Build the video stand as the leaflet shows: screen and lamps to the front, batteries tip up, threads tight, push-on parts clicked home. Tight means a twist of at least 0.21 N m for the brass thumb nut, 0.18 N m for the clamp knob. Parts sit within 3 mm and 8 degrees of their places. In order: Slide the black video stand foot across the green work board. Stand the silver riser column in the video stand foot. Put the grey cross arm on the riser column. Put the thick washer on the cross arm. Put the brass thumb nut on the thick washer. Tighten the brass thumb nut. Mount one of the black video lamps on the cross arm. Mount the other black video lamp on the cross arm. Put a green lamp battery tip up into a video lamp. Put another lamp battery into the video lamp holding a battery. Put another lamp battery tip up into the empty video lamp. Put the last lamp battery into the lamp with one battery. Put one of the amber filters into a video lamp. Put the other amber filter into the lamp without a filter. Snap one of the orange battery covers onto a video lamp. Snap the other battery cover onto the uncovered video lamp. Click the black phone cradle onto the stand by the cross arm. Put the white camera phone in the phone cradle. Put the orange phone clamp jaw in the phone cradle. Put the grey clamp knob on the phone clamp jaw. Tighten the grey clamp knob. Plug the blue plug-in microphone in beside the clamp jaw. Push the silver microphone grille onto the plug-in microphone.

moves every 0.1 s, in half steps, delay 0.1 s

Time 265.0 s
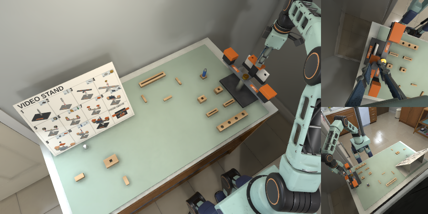C562 R613689408497600499447498415024e598598326

R494500500496586499500
R496500499498540501500
R496500501498510501500
hold
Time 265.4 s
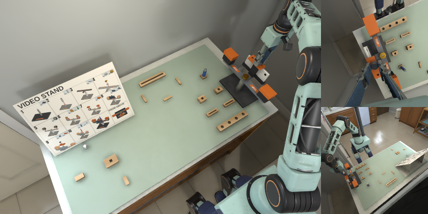C562 R612689408497600499408497461024e593599326

hold
R496500499501498502510
hold
R496500501
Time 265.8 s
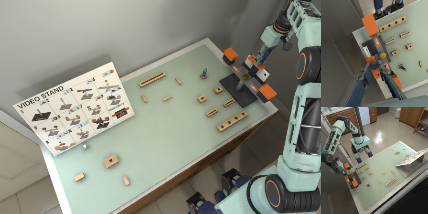C562 R612689408497600499407497462025e593599326

hold
R500500500500492500500
R500500500500452500500
R500500500503408501500
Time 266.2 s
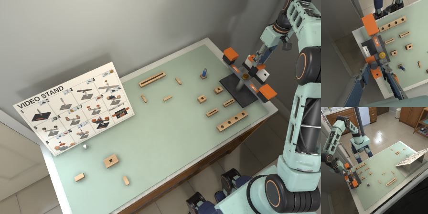C562 R612689408497600498409496460035e594599326

R502500499503390501500
R502500499503384503500
R500500500503386503500e530498497
R500500500503386501500
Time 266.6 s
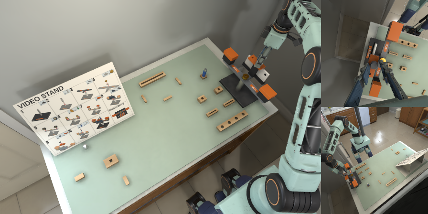C562 R612689408497600498463497407035e598598326

R500500500503388501500
R498500501503388503500
R500502500503386503500
R502500499503386501500
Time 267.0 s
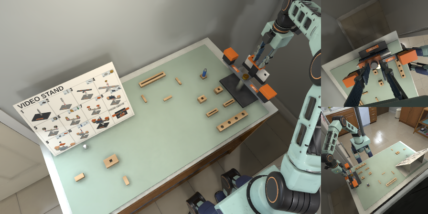C562 R612689408497600498556500417035e604598325

R500500500503384501500
R500500500503386503500e530504495
R500500500503386503500
R502500499503386501500
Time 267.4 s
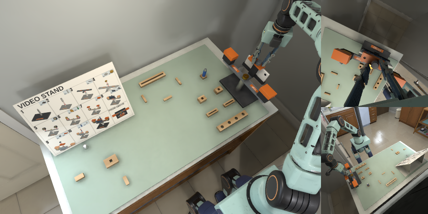C562 R612689408497600498598503480035e609599324

R498500501504388501500
R500500500505386503500
R502500499503386503500
R500500500503386501500e530510501
